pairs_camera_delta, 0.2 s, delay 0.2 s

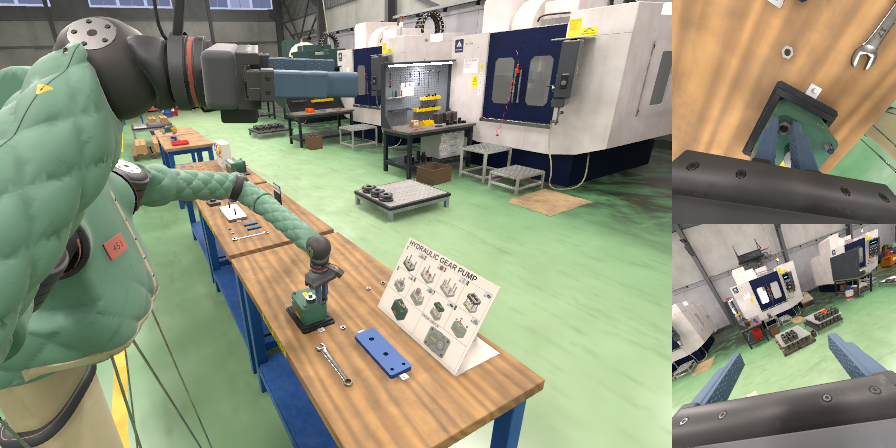R -4 -152 387, 98 -5 18, 18 47 -86, 110. L -50 275 1390, 5 92 38, -73 29 -62, 16. Base. Camera 881, -5 -92 -38

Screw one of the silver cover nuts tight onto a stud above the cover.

R: position x=+0 y=+0 z=+0 | L: position x=+0 y=+1 z=+0 rotation rx=+2.6 ry=+47.4 rz=+19.5 grip=-16 | base forward=+0 left=+0 turn_left=+0.0
